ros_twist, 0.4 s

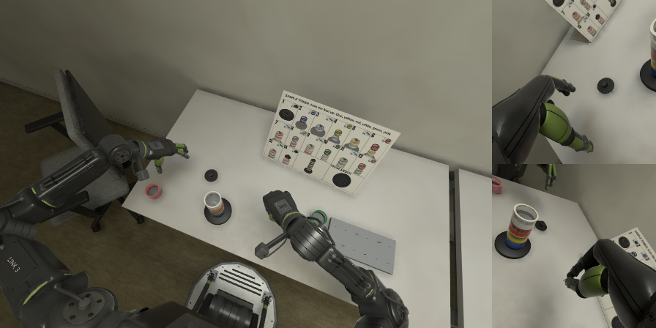R 405 -18 203, 8 8 -99, 72 68 12, 0, tips 15 39 124, 17 49 125, 7 45 62, -10 42 56, -22 42 51. L 461 365 157, 0 0 -100, -85 52 0, 94, tips 15 8 124, 24 -101 126, 7 -101 125, -10 -41 66, -21 -39 59. Base. Camera 224 -10 877, 41 15 -90, 35 -94 0

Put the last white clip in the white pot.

right_twist: {linear: {x: -0.007, y: 0.234, z: 0.044}, angular: {x: 0.05, y: -0.05, z: 0.37}}
right_gripper: {position: 0.000}
right_thumb: {thumb_x: 0.000, thumb_y: 0.000, thumb_z: 0.000}
right_index: {index_x: 0.000, index_y: 0.000, index_z: 0.000}
right_middle: {middle_x: 0.000, middle_y: 0.000, middle_z: 0.000}
right_ring: {ring_x: 0.000, ring_y: 0.000, ring_z: 0.000}
right_little: {little_x: 0.000, little_y: 0.000, little_z: 0.000}
left_twist: {linear: {x: 0.000, y: 0.001, z: 0.000}, angular: {x: 0.00, y: 0.00, z: 0.00}}
left_gripper: {position: 0.094}
left_thumb: {thumb_x: 0.000, thumb_y: 0.000, thumb_z: 0.000}
left_index: {index_x: 0.000, index_y: 0.000, index_z: 0.000}
left_middle: {middle_x: 0.000, middle_y: 0.000, middle_z: 0.000}
left_ring: {ring_x: 0.000, ring_y: 0.000, ring_z: 0.000}
left_little: {little_x: 0.000, little_y: 0.000, little_z: 0.000}
cmd_vel: {linear: {x: 0.000, y: 0.000}, angular: {z: 0.000}}
